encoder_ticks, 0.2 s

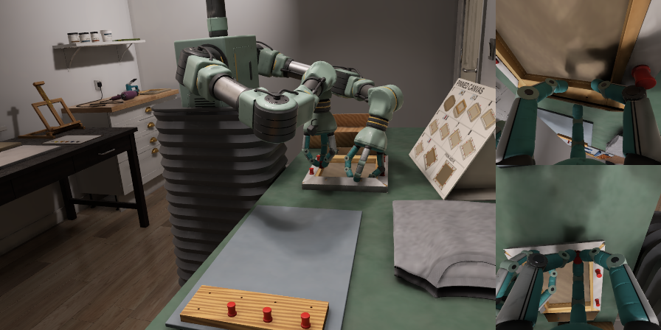R joints 69 37 -74 128 -147 128 74, 376 -147 90, 0 0 -100, -84 54 0, 7, tips 0 -13 144, 10 5 144, -9 5 144. L joints 72 4 -85 68 -112 94 61, 474 -98 31, -29 -30 -91, 81 42 -40, 43, tips 0 31 145, 23 -13 144, -26 -16 145. Torso joints 376. Base. Camera 604 -1254 441, -36 88 -29, 93 36 -8
2832,2475,1201,3507,370,3503,2892,7,0,-13,144,10,5,144,-9,5,144,2872,2091,1083,2817,770,3122,2741,43,0,31,145,23,-13,144,-26,-16,145,376,0,0,2048

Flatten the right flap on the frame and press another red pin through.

2821,2435,1152,3476,359,3447,2912,0,0,-2,139,-4,-4,134,5,-3,135,2881,2073,1062,2791,765,3141,2737,34,0,28,145,19,-11,145,-22,-12,145,375,0,0,2048
